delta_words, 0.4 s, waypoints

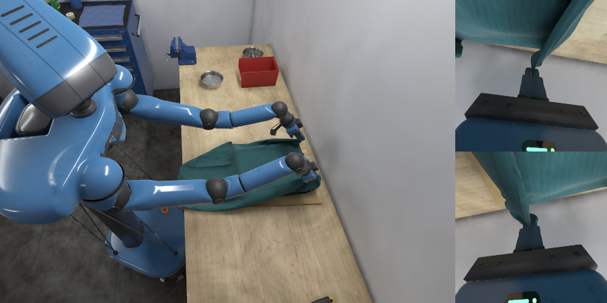R 409 974 578, 60 77 21, -23 -9 97, 3. L 390 974 791, 63 77 -8, 2 9 100, 2. Base. Camera 1991, 2 81 58, 100 -3 0

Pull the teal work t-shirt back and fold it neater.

R left 1 down 11 away 18 tipaway 1 ccw 2 tipleft 1 close 3 L right 3 down 11 near 19 tipnear 1 cw 2 tipleft 1 open 3 B500500500
